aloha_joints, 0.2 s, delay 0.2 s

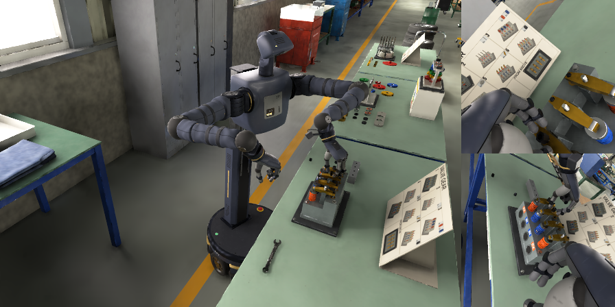R joints 95 81 -86 99 123 -79 -58, 450 -365 1088, 0 0 -100, 24 97 0, 24, tips 15 27 124, 23 66 126, 7 66 126, -10 40 66, -21 39 59. L joints 99 13 -101 101 60 -80 93, 532 -43 1029, 0 0 -100, -100 2 0, 24, tips 15 -27 124, 24 -67 126, 6 -67 125, -10 -41 63, -22 -39 57. Torso joints 727. Base. Camera 1140 -1125 1823, -65 55 -53, 63 77 3
[1.733, 0.220, -1.758, 1.766, 1.043, -1.388, 1.618, 0.25, 0.015, -0.027, 0.124, 0.024, -0.067, 0.126, 0.006, -0.067, 0.125, -0.010, -0.041, 0.063, -0.022, -0.039, 0.057, 1.665, 1.407, -1.508, 1.725, 2.155, -1.374, -1.017, 0.25, 0.015, 0.027, 0.124, 0.023, 0.066, 0.126, 0.007, 0.066, 0.126, -0.010, 0.040, 0.066, -0.021, 0.039, 0.059, 0.727, 0.000, 0.000, 0.000]

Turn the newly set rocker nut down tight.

[1.729, 0.238, -1.756, 1.735, 1.045, -1.367, 1.576, 0.25, 0.015, -0.027, 0.124, 0.024, -0.067, 0.126, 0.006, -0.067, 0.126, -0.010, -0.041, 0.065, -0.022, -0.039, 0.058, 1.665, 1.405, -1.508, 1.724, 2.155, -1.374, -1.015, 0.24, 0.015, 0.028, 0.124, 0.023, 0.066, 0.126, 0.007, 0.066, 0.125, -0.010, 0.040, 0.066, -0.021, 0.039, 0.059, 0.727, 0.000, 0.000, 0.000]
